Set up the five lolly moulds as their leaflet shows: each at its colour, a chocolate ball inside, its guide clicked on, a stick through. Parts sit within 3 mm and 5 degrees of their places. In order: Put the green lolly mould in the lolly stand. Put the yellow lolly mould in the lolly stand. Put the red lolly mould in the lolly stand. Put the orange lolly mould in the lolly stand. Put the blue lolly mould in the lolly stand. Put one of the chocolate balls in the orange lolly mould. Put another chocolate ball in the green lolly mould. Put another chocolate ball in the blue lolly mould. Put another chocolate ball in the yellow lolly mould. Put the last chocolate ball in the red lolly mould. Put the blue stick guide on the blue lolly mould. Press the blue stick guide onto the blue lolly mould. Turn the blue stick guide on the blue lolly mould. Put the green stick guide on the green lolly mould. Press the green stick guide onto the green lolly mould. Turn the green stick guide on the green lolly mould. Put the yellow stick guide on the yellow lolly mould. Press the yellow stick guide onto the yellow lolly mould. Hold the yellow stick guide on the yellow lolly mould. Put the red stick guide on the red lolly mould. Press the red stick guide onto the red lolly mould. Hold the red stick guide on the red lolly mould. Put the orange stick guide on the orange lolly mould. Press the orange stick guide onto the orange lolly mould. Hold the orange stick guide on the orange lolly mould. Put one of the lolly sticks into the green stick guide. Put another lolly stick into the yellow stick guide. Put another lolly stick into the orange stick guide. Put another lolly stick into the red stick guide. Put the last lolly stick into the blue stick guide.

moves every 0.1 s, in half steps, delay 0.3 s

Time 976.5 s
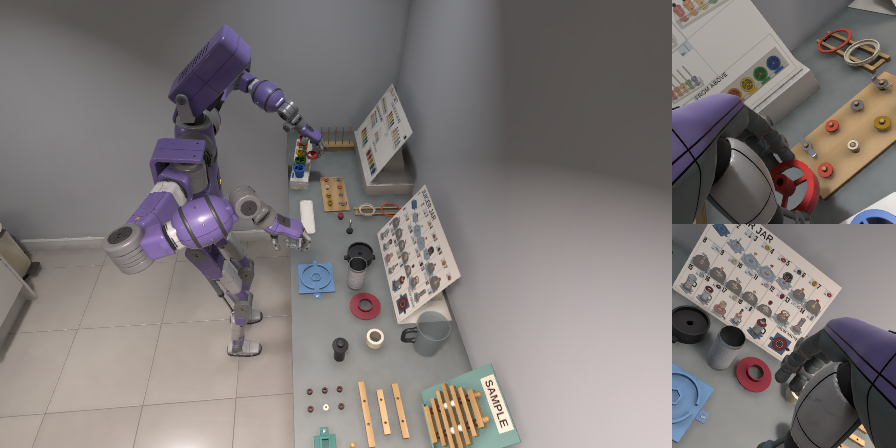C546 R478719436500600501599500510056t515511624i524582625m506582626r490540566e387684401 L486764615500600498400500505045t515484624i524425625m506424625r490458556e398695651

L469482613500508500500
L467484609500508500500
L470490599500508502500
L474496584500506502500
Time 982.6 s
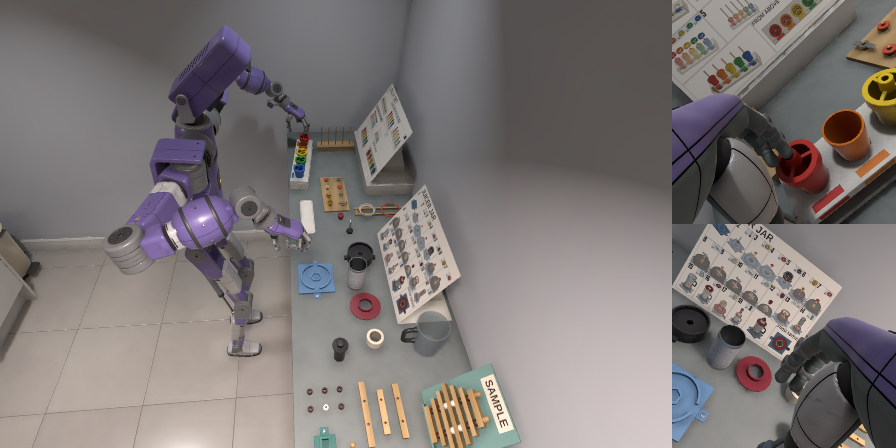C546 R478719436500600500599500510056t515511624i524582625m506582626r490540566e387684401 L466771668502600499401502517057t515489624i524416626m506417626r490460566e382688651

L529516489i500501499
L513526495
L502532498
L500530500
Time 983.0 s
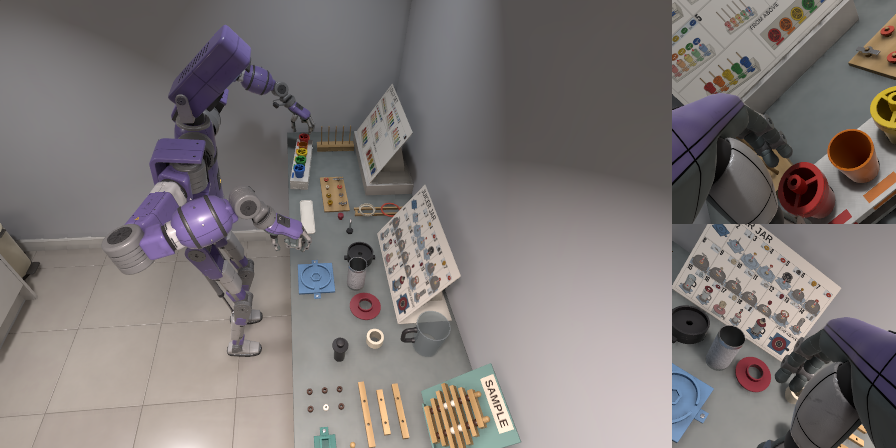C546 R478719436500600500599500510056t515511624i524582625m506582626r490540566e387684401 L472770665500600500401500517057t515489624i524417626m506417626r490460566e386690652

L500520500
L500510500
hold
hold
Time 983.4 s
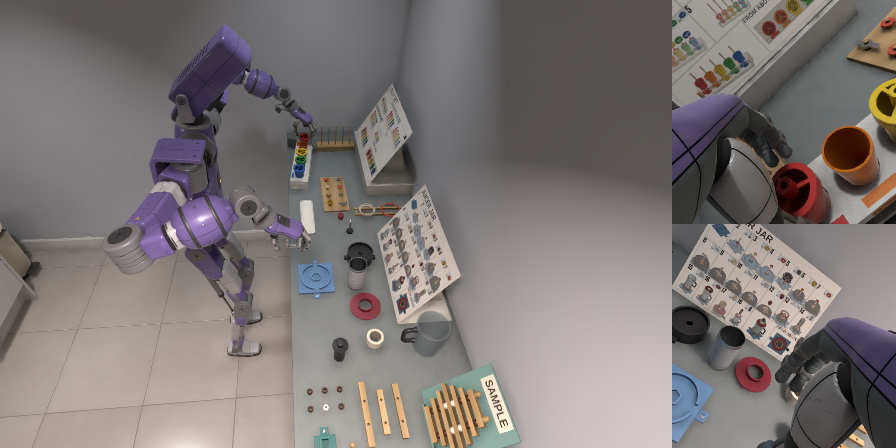C546 R478719436500600500599500510056t515511624i524582625m506582626r490540566e387684401 L474776664500600500401500517057t515489624i524417625m506417626r490460566e389692652

hold
Lt500495500i500505500m500505500
hold
Lt500495500i500505500m500506499
Lt500496500i500505500m500506499
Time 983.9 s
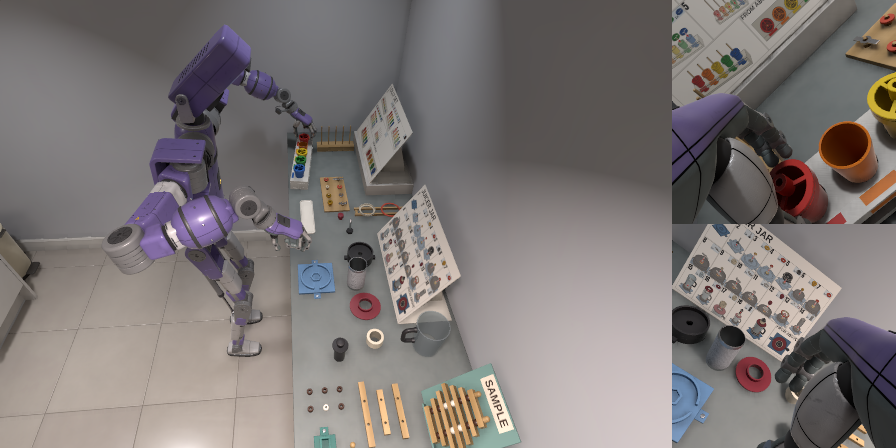C546 R478719436500600500599500510056t515511624i524582625m506582626r490540566e387684401 L474777664500600500401500517057t515489624i524417625m506417626r490460566e389693652

Lt500501500i500505500m500501500
Lt499500500i500501500
Lt500494500m500502500r500500499
Lt501489499i500502500m500505499r500500497
